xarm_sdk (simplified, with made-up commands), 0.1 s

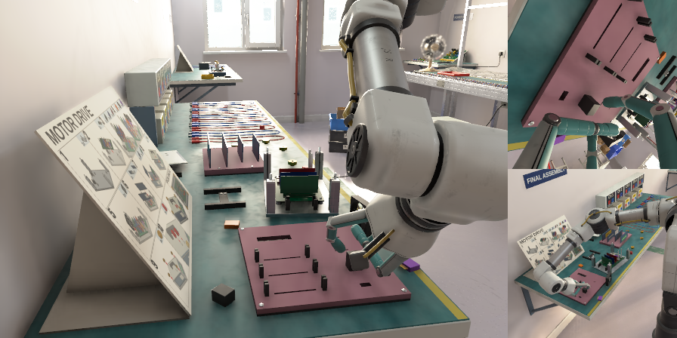R 471 -49 44, -9 -71 -70, -3 -70 72, 42, tips 0 34 176, 21 12 200, -21 12 199. Base. Camera 762 423 361, -25 -91 -32, -96 27 -1
arm.set_servo_cartesian([470.7, -49.4, 43.9, 134.2, 2.1, -5.0])
arm.set_gripper_position(205)
arm.move_thumb(0.0, 33.8, 176.0)
arm.move_index(21.4, 12.0, 199.5)
arm.move_middle(-21.1, 11.7, 199.2)
base.move(0.0, 0.0, 0.0)

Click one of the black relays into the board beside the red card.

arm.set_servo_cartesian([472.0, -50.9, 58.2, 139.9, 8.1, 2.4])
arm.move_thumb(0.0, 33.9, 176.0)
arm.move_index(21.2, 12.1, 199.6)
arm.move_middle(-22.0, 12.1, 199.1)
